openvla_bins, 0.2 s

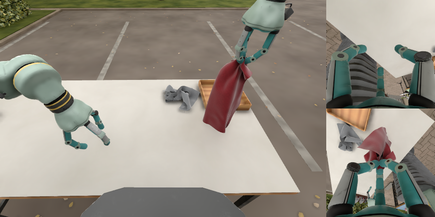R 242 -149 459, -7 70 71, -7 71 -70, 2, tips 0 -13 144, 8 0 146, -6 1 146. L -215 93 494, 27 68 68, -1 -71 71, 74, tips 0 45 147, 38 -22 146, -39 -23 147. Base. Head 0 45. Camera 1396, 0 -71 -71

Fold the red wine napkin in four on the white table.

122 126 125 131 111 115 36 128 128 128 128 128 128 128 128 128 135 121 132 128 137 118 132 128 128 128 128 128 128 128 128 128 128 128 128 128 128
